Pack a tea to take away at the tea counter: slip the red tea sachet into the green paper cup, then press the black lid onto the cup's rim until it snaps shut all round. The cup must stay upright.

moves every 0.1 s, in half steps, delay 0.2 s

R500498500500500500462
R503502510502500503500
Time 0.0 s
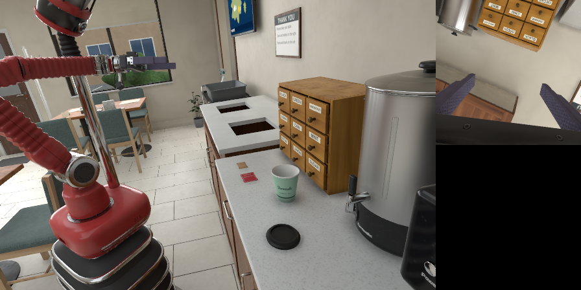C522 R453513502599509495503522598128

R509508526506500508500
R524522544512506516500
R543540556519514523500
R561556547524524530500
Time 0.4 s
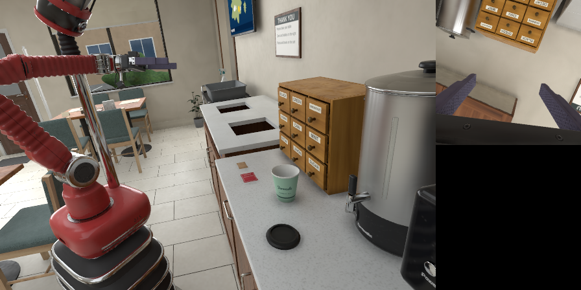C522 R455515507599515494503518598115

R574564523525532531500
R582570498525538531500
R583578482525542528500
R582582473524544527500
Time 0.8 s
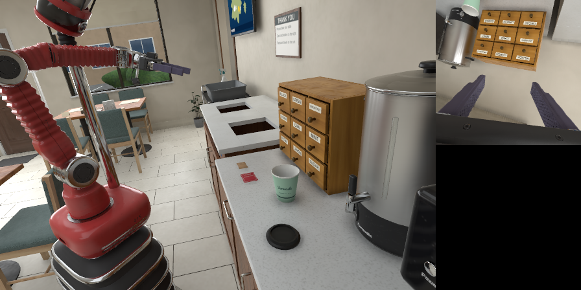C522 R469527513590537479521503598090

R579588470523544525500
R575592468522546524500
R571596466524546522500
R569598465524544522500
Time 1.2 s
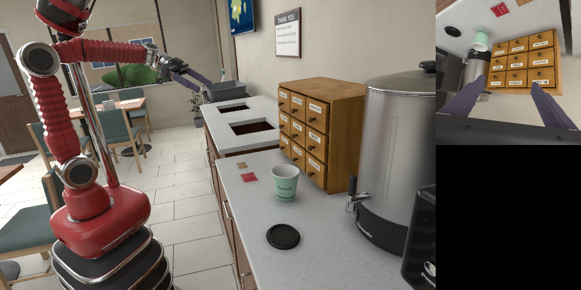C522 R485545507572557461551494586090

R565602463524544522500
R561604461522542521500
R555606460521542519500
R550606459520540518500
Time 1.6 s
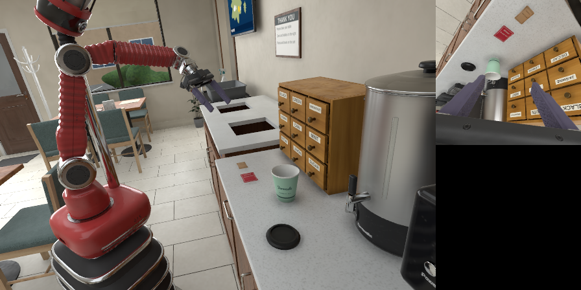C522 R498566500548574453575492565090

R546610462520540518500
R541610461521538515500
R538614463519536513500
R531614465517532513500
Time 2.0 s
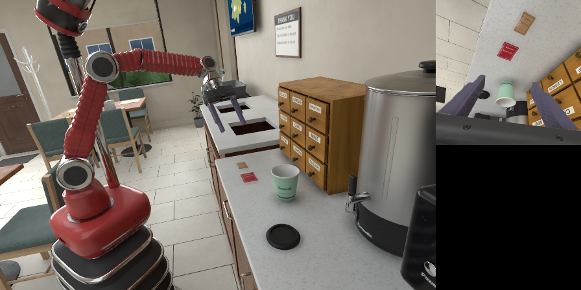C522 R508588492525585454591495540090

R527616468515528511500
R520606476513522508500
R511590485509514506500
R506568491505508504500
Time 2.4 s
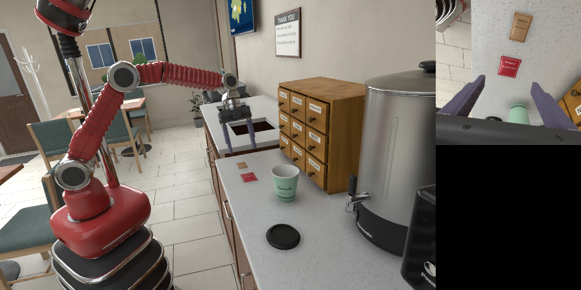C522 R513611485509591460598499521090

R502550496
R502530499
hold
hold
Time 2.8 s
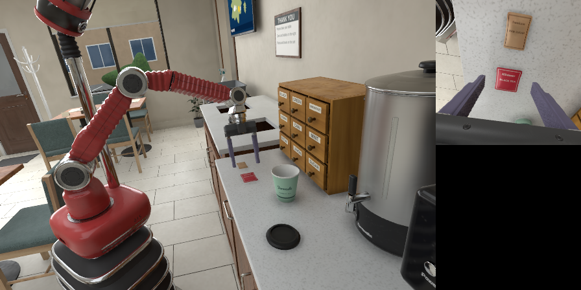C522 R514623484506592462599500517090

hold
hold
hold
hold
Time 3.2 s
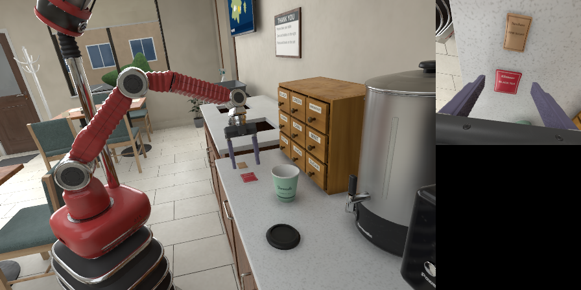C522 R514623484506592462599500517090

hold
R498496501
hold
hold
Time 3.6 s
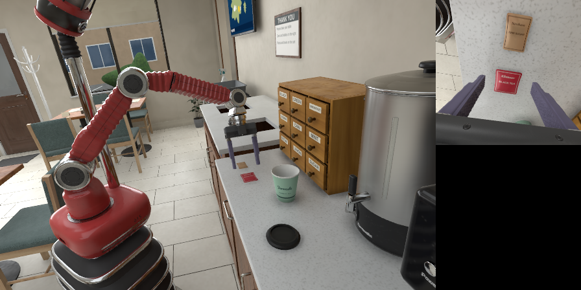C522 R514623484506592462599500517090

hold
R500508490500502500486
R502520482
R501530484500502500500
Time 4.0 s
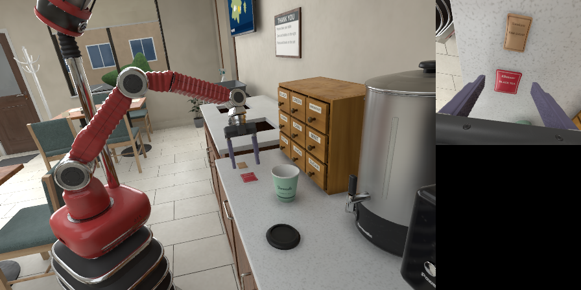C522 R514623484506592462599500517090

R501530494
R500524500
R500518500500500500471
R500510500
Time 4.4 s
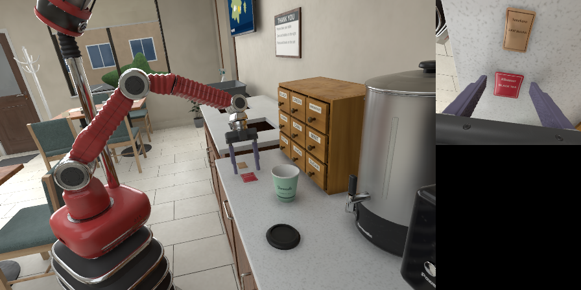C522 R514629482506592462599500516076

R500506500
hold
hold
R500482500502502499495
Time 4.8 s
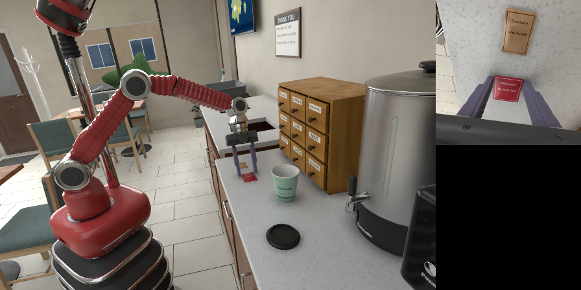C522 R515631482506592462599500516059

R502458499505504496500
R504424495517512493500
R507404490530520491500
R515392479542526490500
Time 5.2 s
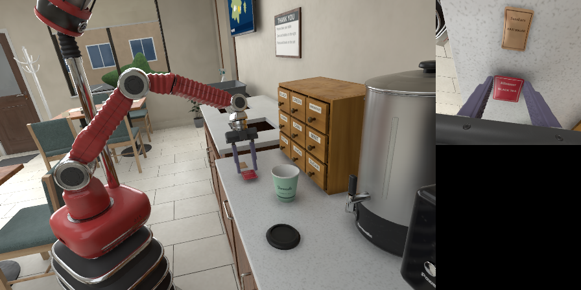C522 R515624481507594466599497513059

R523396471546530489500
R530408459548532488500
R535418453549532487500
R537430446549532487500
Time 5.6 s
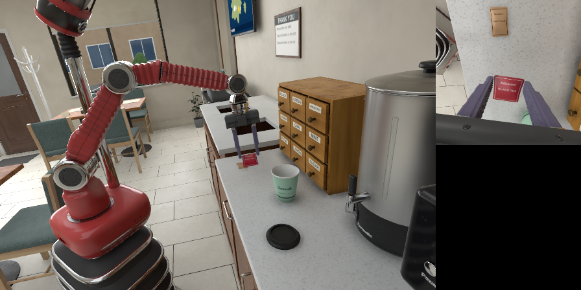C522 R519604476510599493599489490059

R540440439548532485500
R545450433548532485500
R549456428548532485500
R551464421548532485500
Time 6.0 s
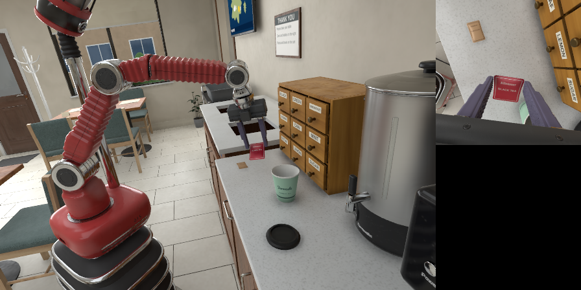C522 R527592464522595523593487465059

R554472414548532485500
R555480409546530484500
R552490411539526486500
R540496429527518490500
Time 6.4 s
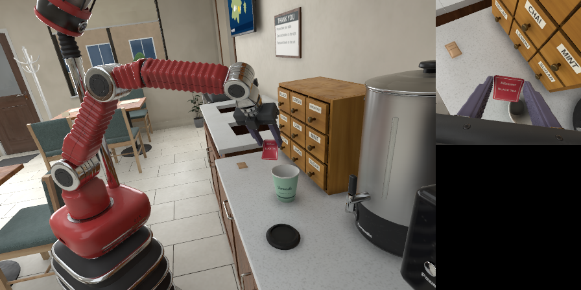C522 R538586447538581546582494443059

R528500453518512494500
R514500478
hold
R500498500
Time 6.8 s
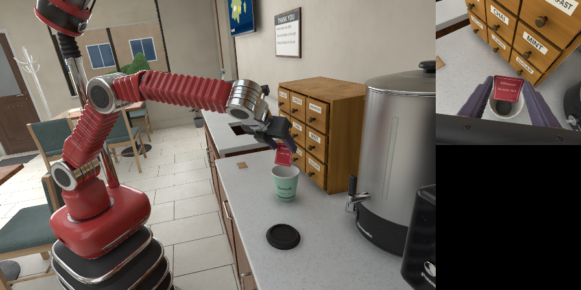C522 R544586436546571553576500435059

hold
hold
R504506505506500495500
R507518510511500492500
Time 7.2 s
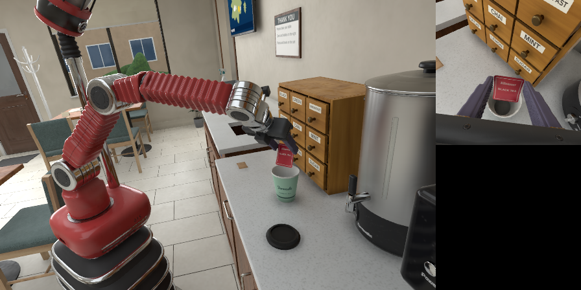C522 R544586436546571553576500435059

R503536508515502489500
R498546501513502488500
R496548498509500491500
R499542498
